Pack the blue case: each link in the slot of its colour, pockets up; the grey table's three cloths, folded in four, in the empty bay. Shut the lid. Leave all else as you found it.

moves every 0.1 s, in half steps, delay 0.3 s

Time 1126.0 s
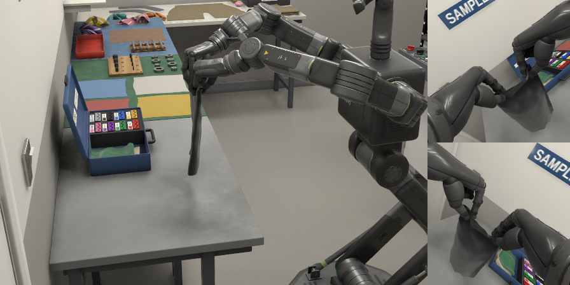C526 R479650670470590468419459459000t515536625i524548625m504547626r490543556l478542551e545625768 L484650648461590518591541493000t515464625i524452625m508452626r490457556l478458551e585621585

B524469500
B529462500
B533456500
B537452499
B539449500
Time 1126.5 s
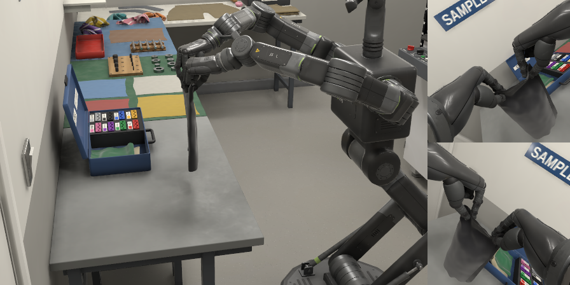C526 R472649677470590469419459459000t515536625i524548625m504547626r490543556l478542551e536626776 L476649655460590518591541493000t515464625i524452625m508452626r490457556l478458551e576621593

B539449500
B539449500
B538450499
B535454500
B531459500
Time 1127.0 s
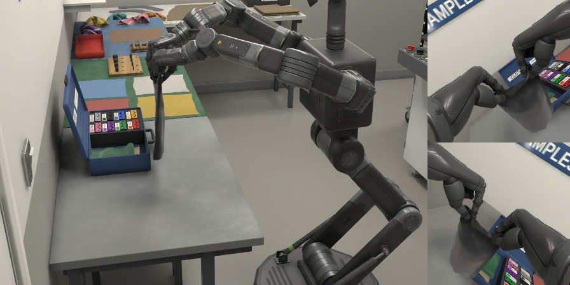C526 R446650700471590469419459459000t515536625i524548625m504547626r490543556l478542551e512625797 L450650677461590518591541493000t515464625i524452625m508452626r490457556l478458551e552621615

B526466500
R504496496 B521473500
B514482500
B507491500
hold
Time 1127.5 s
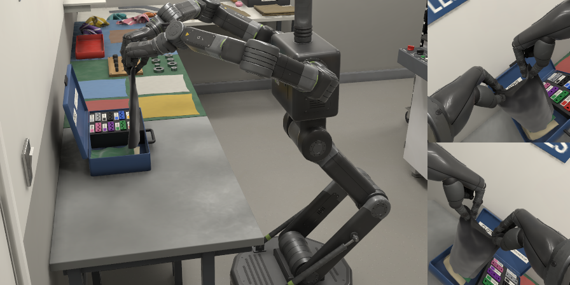C526 R423650721471590468418459459000t515536625i524548625m504547626r490543556l478542551e489625818 L427650698461590518591541492000t515464625i524452625m508452626r490457556l478458551e529621635

hold
hold
R496502506500502500500
hold
hold
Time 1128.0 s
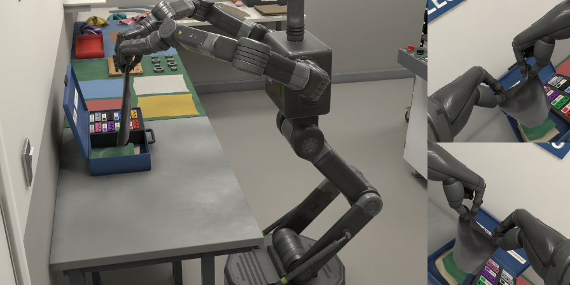C526 R419649723470590468419459459000t515536625i524548625m504547626r490543556l478542551e485625821 L423649701461590518591541493000t515464625i524452625m508452626r490457556l478458551e525621639

hold
R500498502
hold
hold
R502498500500500500500 L502498500500500500500
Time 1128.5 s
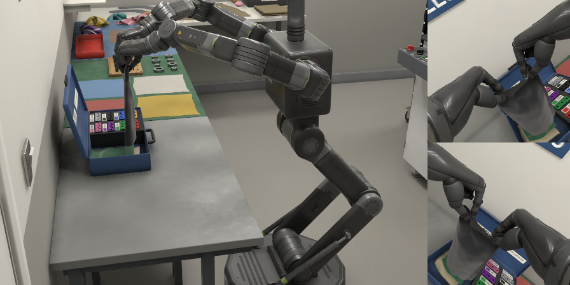C526 R419650724470590468418459459000t515536625i524548625m504547626r490543556l478542551e484625822 L423650701461590518591541492000t515464625i524452625m508452626r490457556l478458551e524621639

hold
L502498500
hold
hold
hold
